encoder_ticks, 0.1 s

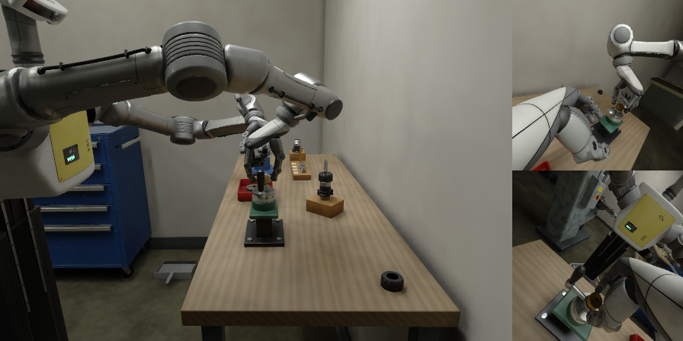R joints 99 33 -107 58 -39 101 35, 604 -77 161, 0 1 -100, -100 0 0, 22, tips 14 24 134, 17 77 136, 7 47 77, -11 43 69. L joints 45 51 -34 88 -64 62 -171, 591 107 189, -46 -67 -58, -83 57 0, 47, tips 13 -19 134, 26 -82 135, 6 -83 135, -11 -43 71. Torso joints 711. Camera 523 -889 413, 7 96 -28, 100 -9 -3
3178,2420,829,2707,1606,3203,2449,22,14,24,134,17,77,136,7,47,77,-11,43,69,2554,2629,1663,3046,1316,2749,97,47,13,-19,134,26,-82,135,6,-83,135,-11,-43,71,711

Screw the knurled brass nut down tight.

3221,2367,805,2706,1483,3271,2185,21,15,24,134,17,77,136,7,48,79,-11,43,70,2554,2629,1663,3046,1316,2749,97,47,14,-19,134,25,-82,135,6,-83,135,-11,-43,71,711
